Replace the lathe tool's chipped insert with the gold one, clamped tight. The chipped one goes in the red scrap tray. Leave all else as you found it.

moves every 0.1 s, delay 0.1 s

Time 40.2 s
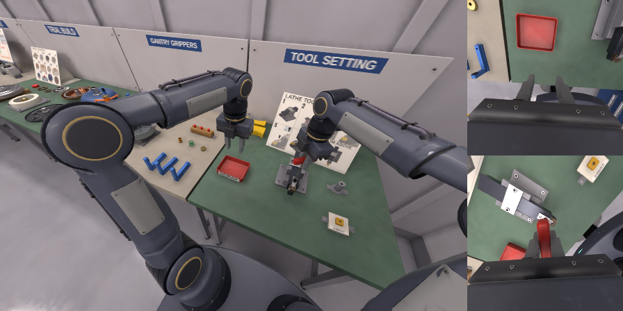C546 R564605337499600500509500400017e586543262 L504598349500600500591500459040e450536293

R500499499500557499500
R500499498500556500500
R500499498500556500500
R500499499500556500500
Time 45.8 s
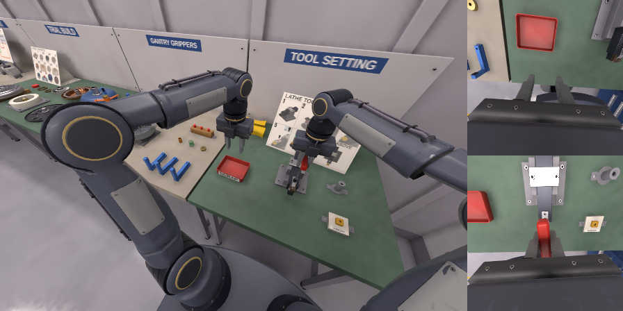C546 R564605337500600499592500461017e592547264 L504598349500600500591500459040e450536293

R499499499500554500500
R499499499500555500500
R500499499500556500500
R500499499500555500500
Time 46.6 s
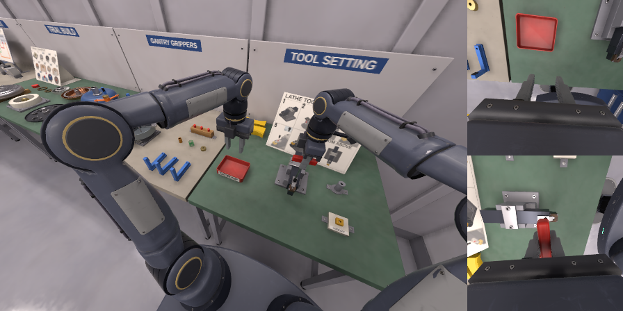C546 R565605337500600501461500408017e584542261 L504598349500600500591500459040e450536293

R500499499500557500500
R500499499500556500500
R500499499500555500500
R500500499500557500500
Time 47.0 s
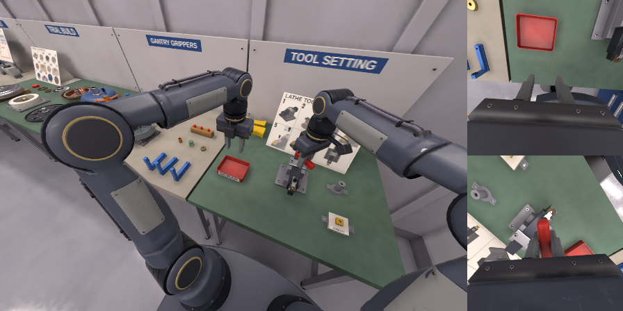C546 R565605337500600501407500464017e580540260 L504598349500600500591500459040e450536293

R500500499500556500500
R500499498500556500500
R500499498500557500500
R500499499500557500500
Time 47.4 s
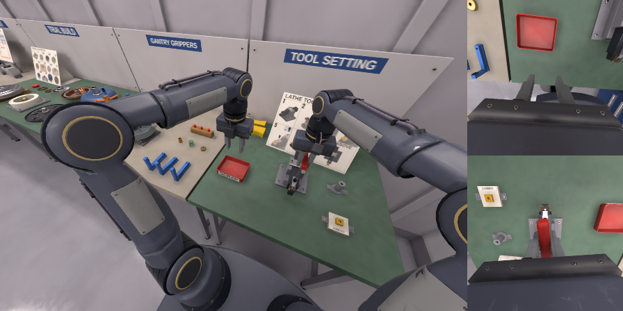C546 R565605337500600500410500543017e576539260 L504598349500600500591500459040e450536293

R500499499500555500500
R500499499500556500500
R500499498500557500500
R500499499500556499500
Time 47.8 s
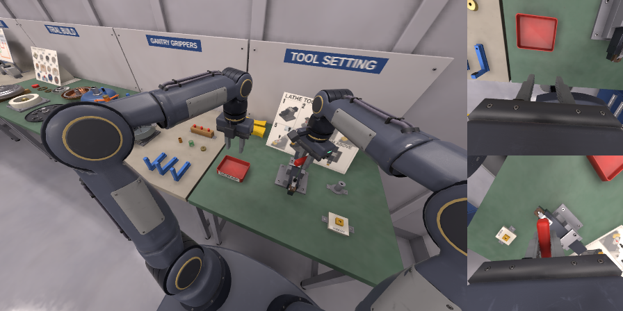C546 R565605337500600500469500595017e571538259 L504598349500600500591500459040e450536293

R500499499500555499500
R500499499501556500500
R500499498501556500500
R500500498500552500500
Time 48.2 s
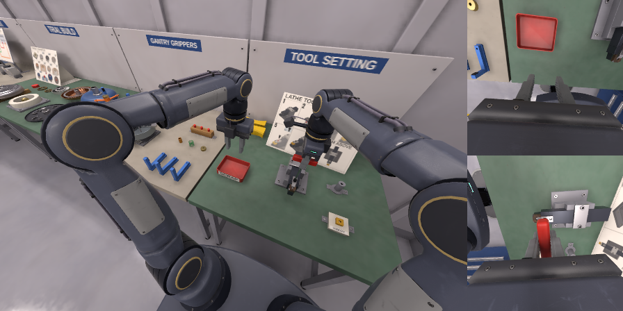C546 R565605337500600500546500589017e567537259 L504598349500600500591500459040e450536293

R500501499500533500500
R500502499500512500500
R500503499
R500504499
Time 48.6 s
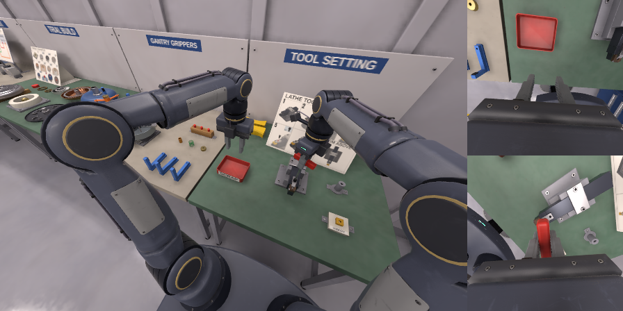C546 R564606337500600499577500564017e563537259 L504598349500600500591500459040e450536293

R500502499500500500500
R500501499
hold
hold
R500499499501478500500
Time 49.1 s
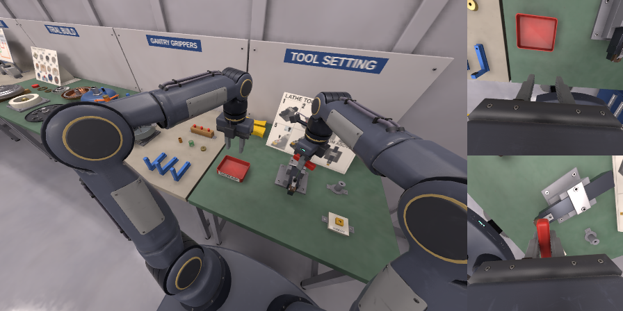C546 R565607337500600499577500564017e563537260 L504598349500600500591500459040e450536293

R500499499501455500500
R500499499500444501500
R500499499500444501500
R500499499501443501500
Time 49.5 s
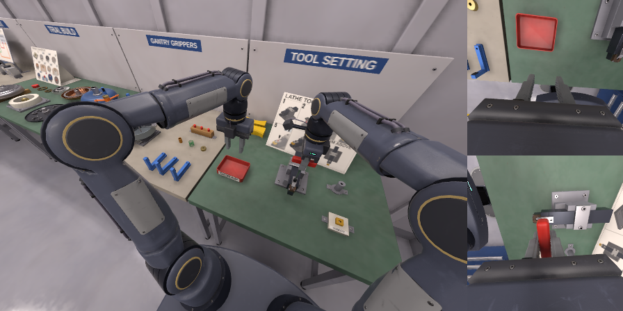C546 R565607337501600499527501596017e567538260 L504598349500600500591500459040e450536293

R500499499501442500500
R500499499500443500500
R500499499500443500500
R500499499500444501500
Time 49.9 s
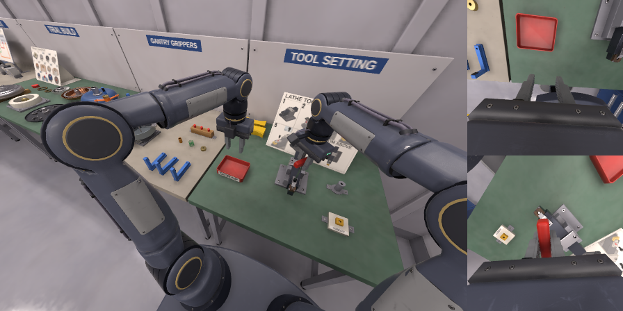C546 R565607337501600500456500590017e572538259 L504598349500600500591500459040e450536293

R500499499500442500500
R500499499500443500500
R500499499500443500500
R500499499500442500500
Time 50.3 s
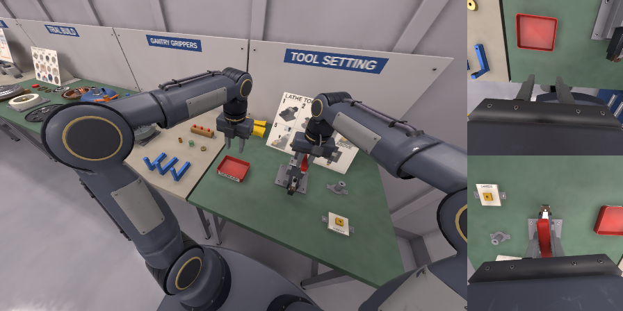C546 R565607337500600500402500520017e576539260 L504598349500600500591500459040e450536293

R500499499500442500500
R500499499500443500500
R500499499500442500500
R500499499500444500500
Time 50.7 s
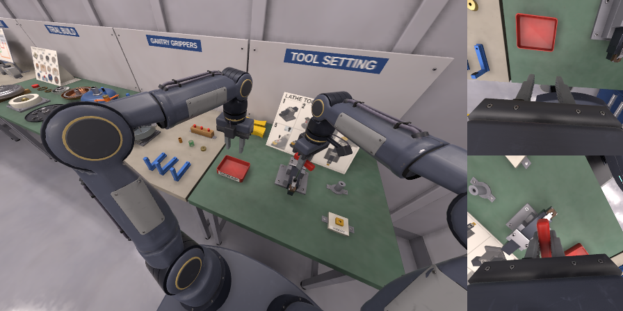C546 R564607337500600500420500441017e581541260 L504598349500600500591500459040e450536293

R500499499500444500500
R500499499500443500500
R500499499501442500500
R500499499501444501500
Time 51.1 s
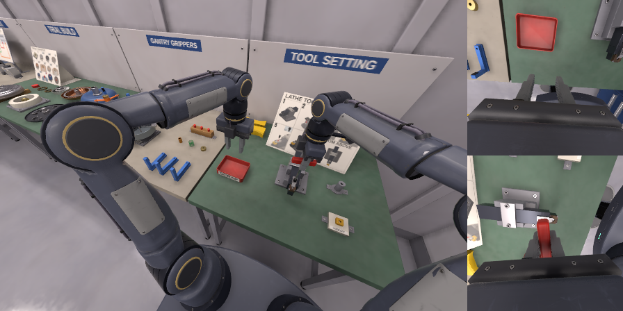C546 R564607337500600500489500401017e585543262 L504598349500600500591500459040e450536293

R500499499500444500500
R500499499500442500500
R500499499501442500500
R500499499501442501500
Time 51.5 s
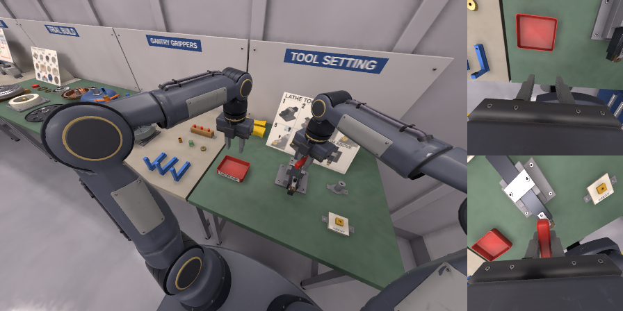C546 R564607337500600499564500423017e589545263 L504598349500600500591500459040e450536293

R500499499500443500500
R500500499500443500500
R500500499500447500500
R500499499500465500500
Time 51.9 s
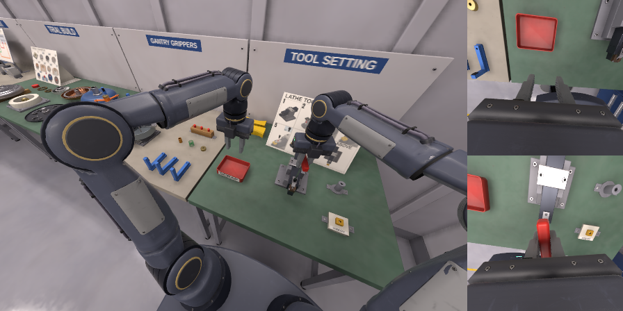C546 R564607337500600499599500485017e593548264 L504598349500600500591500459040e450536293

hold
R500499499500498500500
hold
R500498499 L502500498
R500490499 L511503496
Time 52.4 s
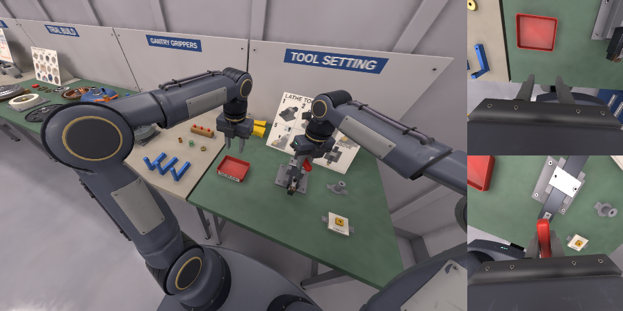C546 R565607337500600499599500516017e594549265 L504598349500600500591500459040e450536293

R504482499500501500500 L524506494
R518483500500505500500 L538510492
R534490502500510500500 L547512490
R547495504500513500500 L552514488
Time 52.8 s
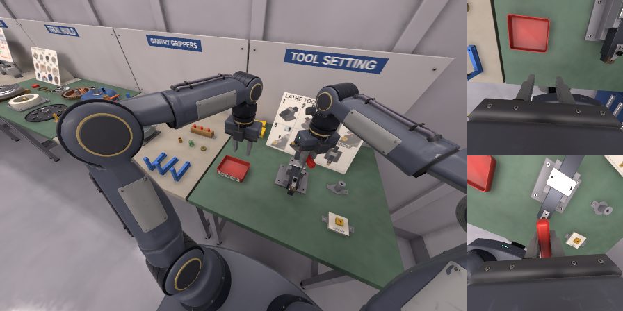C546 R567602337500600499599500513017e594548264 L513601348500600500591500459040e455536297

R551498504500514500500 L552514488
R554499504501516499500 L553515488
R552500504501516499500 L551514489
R552499504500516500500 L551514489
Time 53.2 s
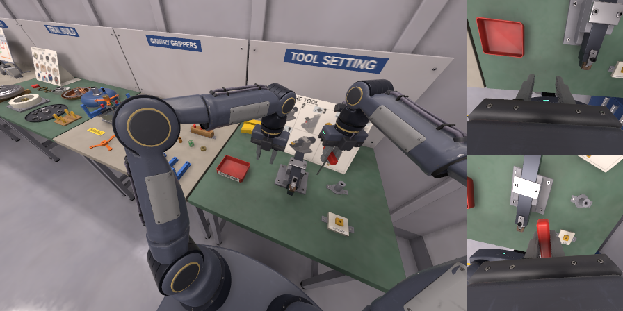C546 R588601339500600499600500492017e598550262 L535607343499600500591500459040e468539304

R552500505500515500500 L551515489
R553505505500515499500 L550518489
R549513504500514499500 L546521490
R538527503500512500500 L531524493
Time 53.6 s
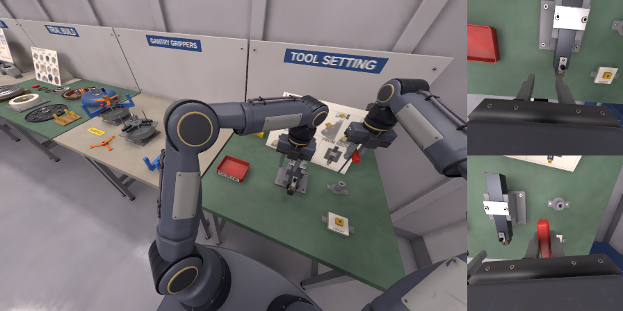C546 R609601342499600500596500471017e603554264 L556614339499600500591501459040e485544309

R526538502500508500500 L515525496
R512538501500504499500 L503516498
R503531500 L499506499
R498516499
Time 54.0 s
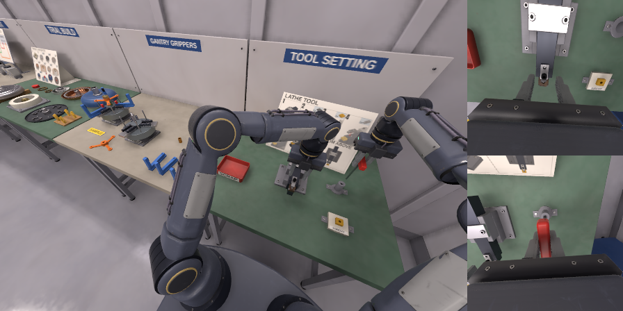C546 R622615343499600499591500459017e607559266 L565623337499600500591500459040e493547311

hold
hold
hold
hold
R499499499
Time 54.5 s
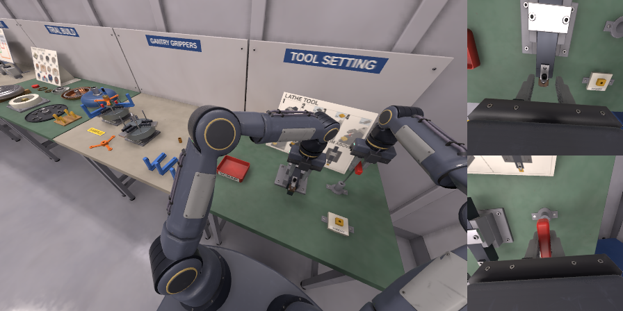C546 R622620343500600499591500459017e608559266 L565623337500600500591500459040e493547311

hold
L498499500
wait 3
R499505500 L499508499500500500490
R498513500 L499516499
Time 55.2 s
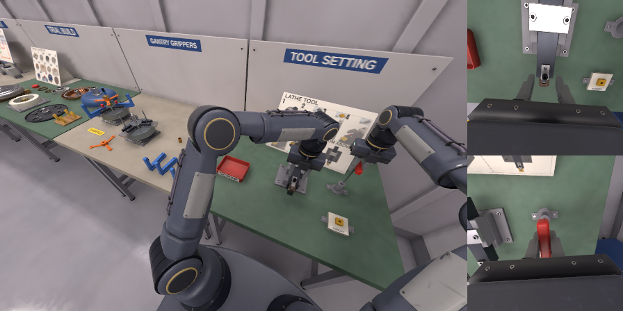C546 R622620343500600499591500459017e608559266 L565623338500600500591500459040e492547311

R499520499 L498521500
R499522499 L499518500
R499522499 L499512499
R498519500 L499505499
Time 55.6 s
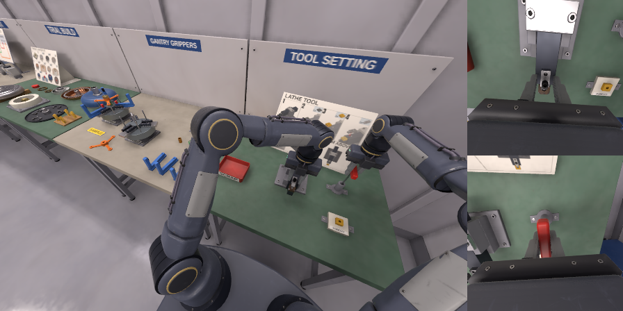C546 R622627343500600499591500459017e610561266 L565630338500600500591500459030e494549313

R498512499
R499505499
L499499499
R499499500
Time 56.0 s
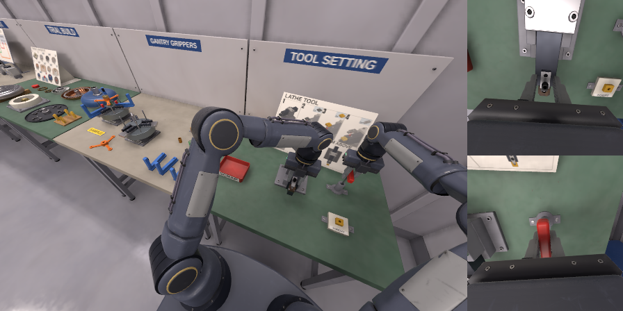C546 R621633343500600499591500459017e611562266 L564632338500600500591500459030e494549313

hold
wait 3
R499499499500500500527 L499500499500500500470
hold
hold
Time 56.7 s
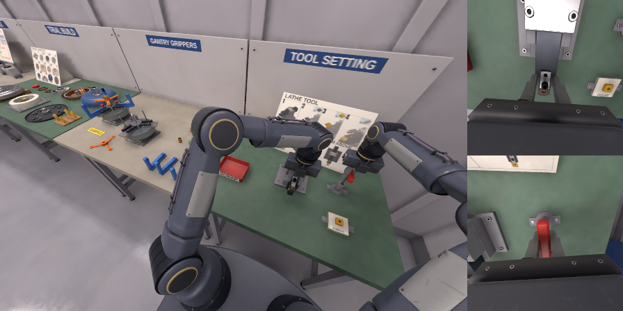C546 R622633343500600499591500459017e611562266 L565632338500600500591500459030e494549313

hold
hold
hold
hold
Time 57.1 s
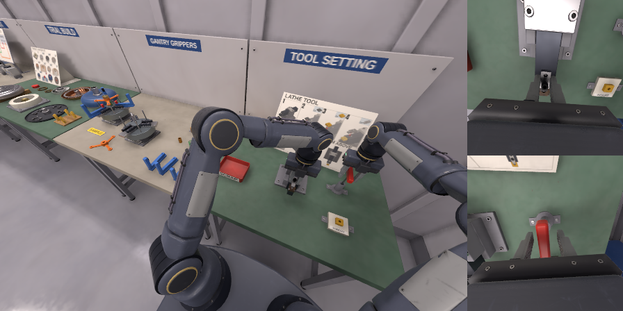C546 R622633343500600499591500459044e611562266 L565632337500600500591500459017e494549313

hold
hold
R499492500 L499497500
R499484500 L499495500
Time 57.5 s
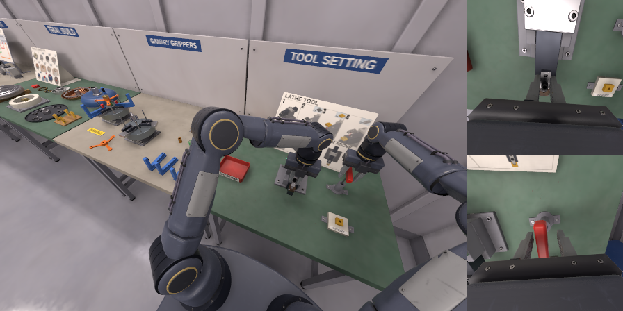C546 R622633343500600499591500459044e611562266 L565632337500600500591500459017e494549313

R498474499 L499493499
R498470499 L499493499
R499471499 L499494499
R499479499
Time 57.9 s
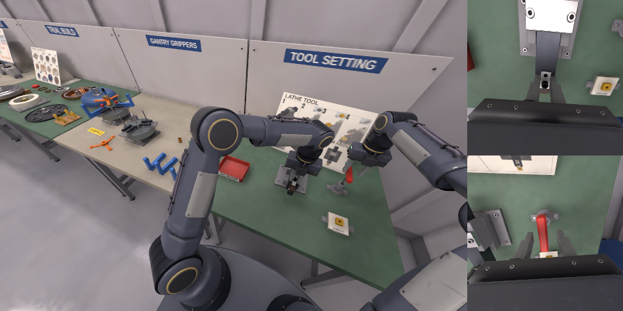C546 R621623343500600499591500459044e609560266 L565630338500600500591500459017e494549313

R499488499
hold
hold
hold
R489499497501500500497 L498488500
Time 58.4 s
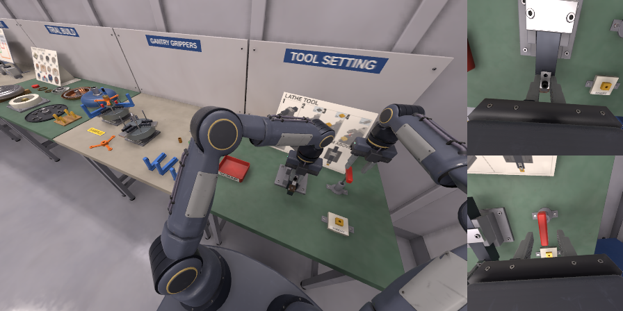C546 R621619343500600499591500459044e608559266 L565629337500600500591500459017e494548312

R476499495 L494476501
R462499492 L481471504
R453499491 L465476509
R447499490 L453484513
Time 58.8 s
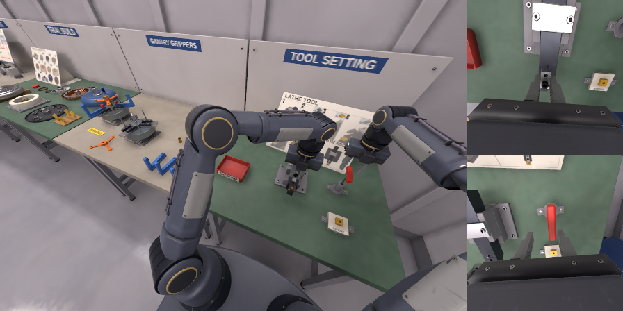C546 R613619341500600500591500459044e606556263 L562622338500600500591500459017e490546311

R446499489 L448490514
R448499489 L447494514
R448499489 L447494514
R448499489 L447495514
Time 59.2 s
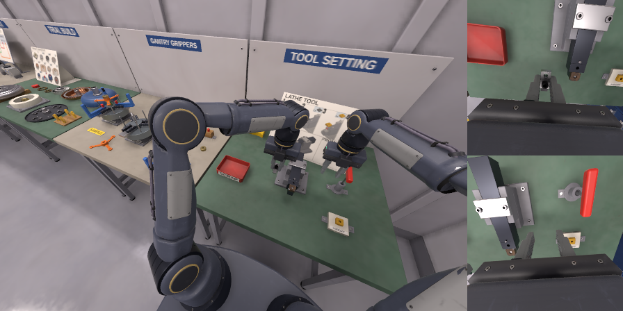C546 R595619338500600500591500459041e601550260 L545617343500600500591500459017e474541308

R448499489 L447495515
R449502490 L448494514
R453506490 L449494514
R468514493 L449494514
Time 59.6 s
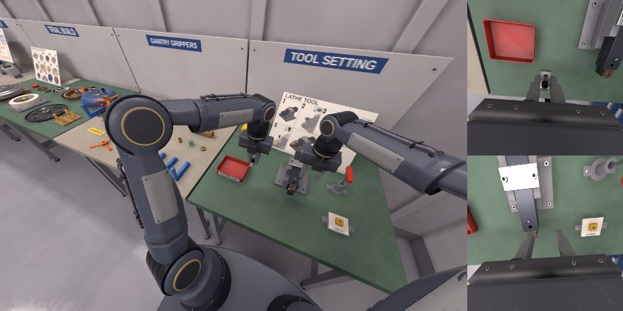C546 R571619333500600500591500459041e596547260 L520615350500600500591500459017e460538303

R484519496 L448495514
R495515498 L448495514
L448494513
L448493513
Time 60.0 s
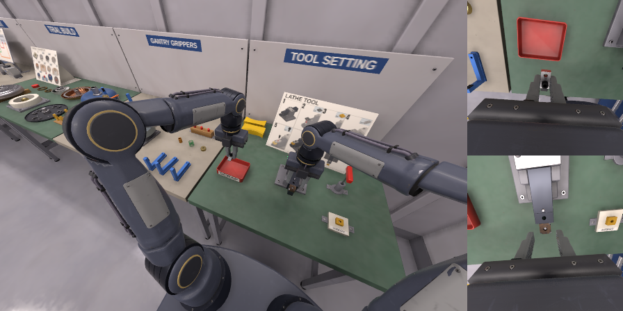C546 R562625331500600500591500459041e594547262 L499613356500600499591500459017e451537297

R500499499 L449494514
L450495514
L450495514
L457495511
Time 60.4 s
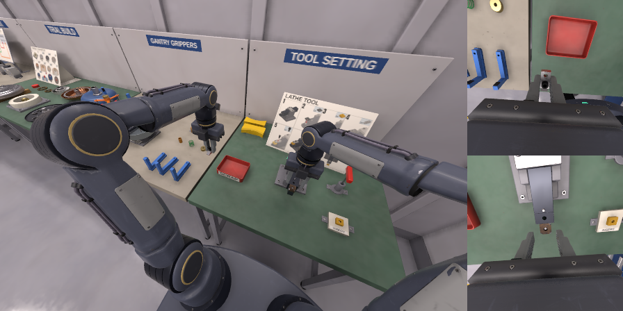C546 R562625331500600500591500459041e594547262 L478611363500600499591500459017e446537293

L468496507
L484497503
L495498501
hold
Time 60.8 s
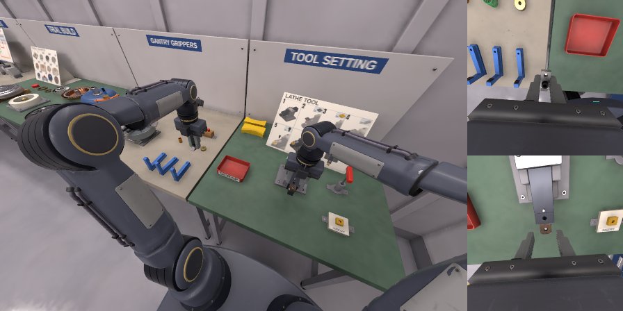C546 R562625331500600500591500459041e594547262 L464610366500600499591500459017e445537292

hold
hold
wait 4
L502499498
hold
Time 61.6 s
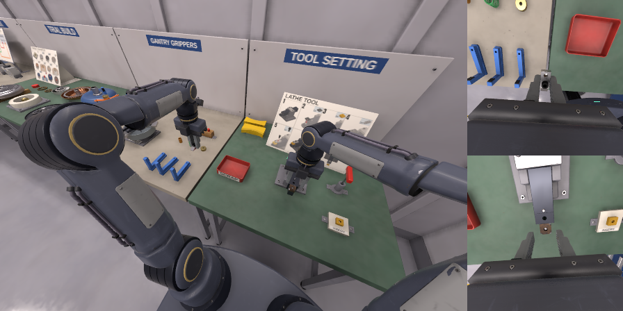C546 R562625331500600500591500459041e594547262 L464610366500600500591500459017e445537292

hold
hold
R500508499500500500497
R500516499
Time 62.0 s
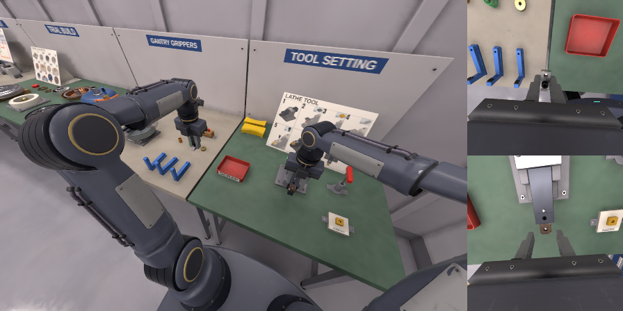C546 R562625331500600500591500459041e594547262 L464610366500600500591500459017e445537292

R501520498
R501518498501499500500
R501512499
R500506499
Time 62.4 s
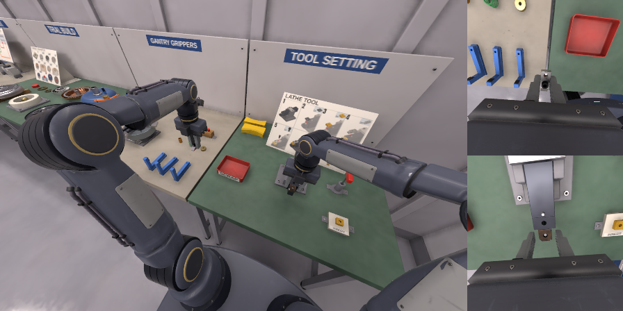C546 R562633331500600500591500459038e595548264 L464610366500600500591500459017e445537292

hold
hold
R500499499500500500462
hold
hold
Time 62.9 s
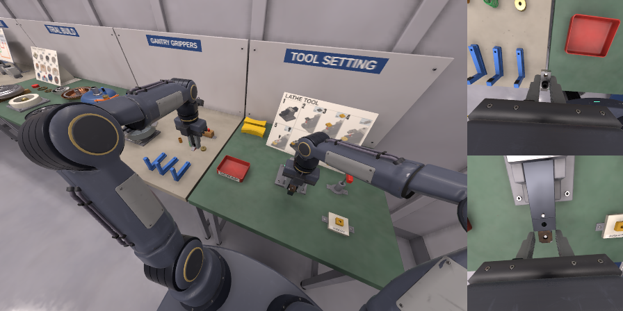C546 R562634331500600500591500459038e595549265 L464610366500600500591500459017e445537292

hold
hold
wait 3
R500491498
R498483500
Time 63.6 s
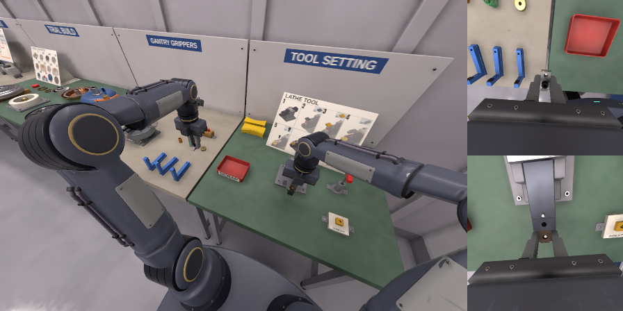C546 R562634331500600500591500460025e595549265 L464610366500600500591500459017e445537292

R489479506
R478481513
R465491520
R456501526
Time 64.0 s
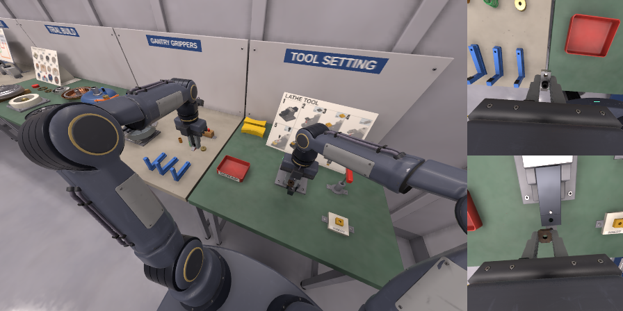C546 R558627334500600500591500459025e592548266 L464610366500600500591500459017e445537292

R452507528
R453507527
R452507527
R452507528
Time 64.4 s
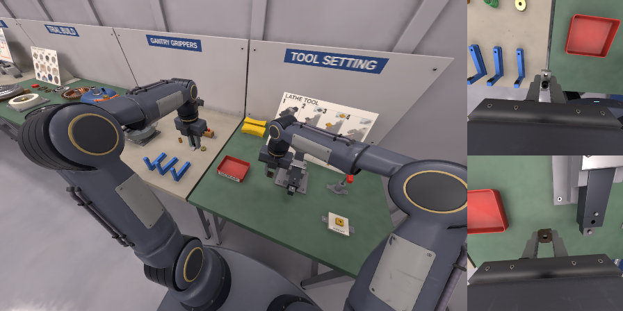C546 R539629345500600500591500460025e581554281 L464610366500600500591500459017e445537292

R454507528
R453507528
R453507528
R454509527
